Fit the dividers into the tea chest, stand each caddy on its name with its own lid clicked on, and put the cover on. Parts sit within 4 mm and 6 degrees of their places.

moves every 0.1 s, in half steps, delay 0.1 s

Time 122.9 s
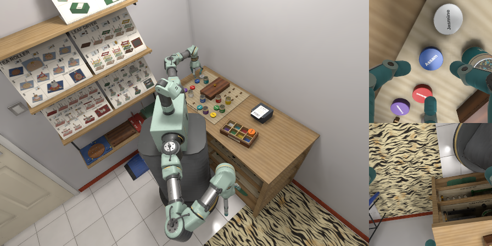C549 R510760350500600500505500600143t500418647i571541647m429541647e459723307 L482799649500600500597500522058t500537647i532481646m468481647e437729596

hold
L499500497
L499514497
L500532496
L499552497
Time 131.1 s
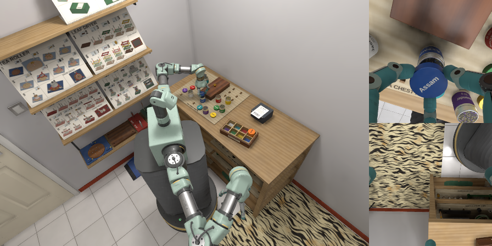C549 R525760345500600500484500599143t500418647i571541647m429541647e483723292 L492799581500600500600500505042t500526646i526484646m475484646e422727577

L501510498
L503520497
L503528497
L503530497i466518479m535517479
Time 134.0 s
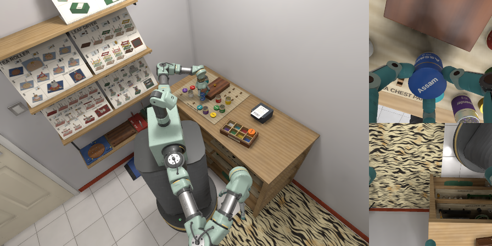C549 R524760344500600500484500599143t500418647i571541647m429541647e483723292 L492801581500600500600500505041t500524644i527485645m476484645e424727577

hold
hold
hold
hold
hold
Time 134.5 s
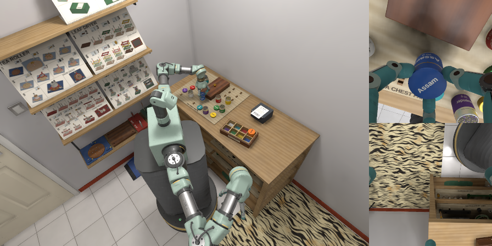C549 R525760345500600500484500599143t500418647i571541647m429541647e483723292 L492801581500600500600500505041t500524644i527485645m476484645e424727577

L507476488t500468481i457524468m540526469
L518456471t500470484i460523473m538524473
L537444441t500472485i462522475m536523475
L552448413t500473486i463521477m535522477
L566462391t500474487i465520479m533521479
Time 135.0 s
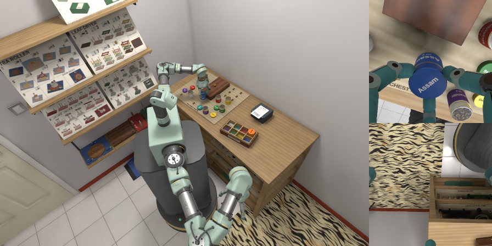C549 R525760345500600500484500599143t500418647i571541647m429541647e483723292 L495797578500600500600500505041t500525645i527485645m476484645e425727577

L573474378i465519480
Re501500503 L577484374t500475487i466519480m532520480e610490499
L578490372t500475488i466518481m531519481e619488494
L578494370
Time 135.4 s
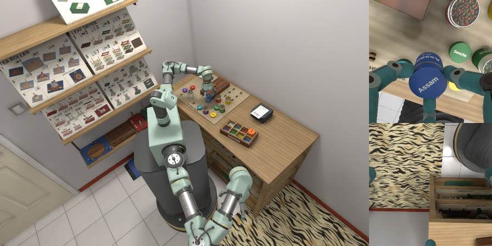C549 R525760344500600500484500599143t500418647i571541647m429541647e483723292 L505792561500600500600500505041t500526645i527485646m476484645e437726578

L577494369t500476488i467518481
L577496367
L579494368m531519482
L579494368i468518482
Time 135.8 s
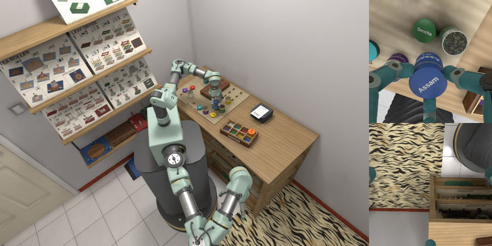C549 R525760344500600500484500599143t500418647i571541647m429541647e483723292 L518791542500600500600500505041t500526645i527485646m475484645e457725576

L578494370
L578494370
L578496370
L578494370
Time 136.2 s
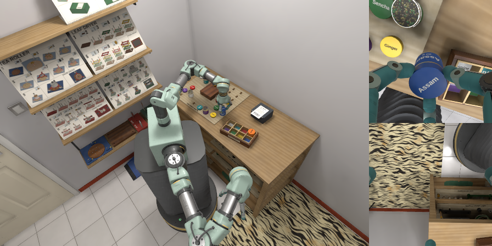C549 R525760344500600500484500599143t500418647i571541647m429541647e483723292 L530791522499600500600501505041t500526645i527485646m475484646e478725568

L578494370e625500408
L578494370e620500402
L578494370e610498393
L578496370
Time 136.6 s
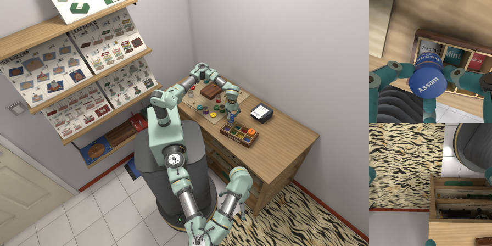C549 R525760344500600500484500599143t500418647i571541647m429541647e482722292 L542790502499600500600501505041t500526645i527485646m475484646e497725555

L578496372
L574494375
L571494382
L557494400
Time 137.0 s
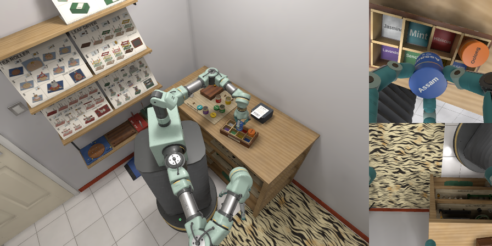C549 R525760344500600500484500599143t500418647i571541647m429541647e482723292 L555790483499600500600501505041t500526645i527485646m475484646e512725538

L544496423
L526496452
hold
hold
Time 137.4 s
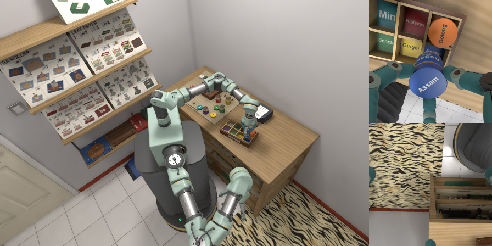C549 R525760344500600500484500599143t500418647i571541647m429541647e483723292 L563790469499600500600501505041t500526645i527485646m475484646e520725525

hold
L499498502
hold
L499500502
L500516500501500498500
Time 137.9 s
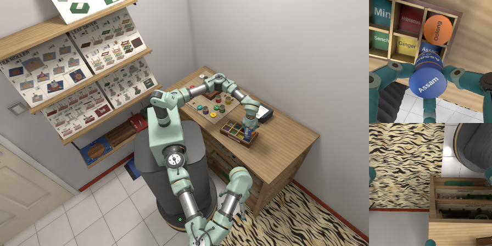C549 R525760344500600500484500599143t500418647i571541647m429541647e483723292 L564790468500600500600500505041t500526645i527485646m475484646e520725523

L502532501
L502548501
L501554503
L499556502
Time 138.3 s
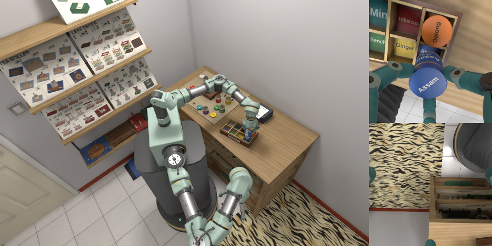C549 R525760344500600500484500599143t500418647i571541647m429541647e483723292 L564794468500600500600500505041t500526645i527485646m475484646e521728523

L497558501
L497554501
L497548503
L497532503
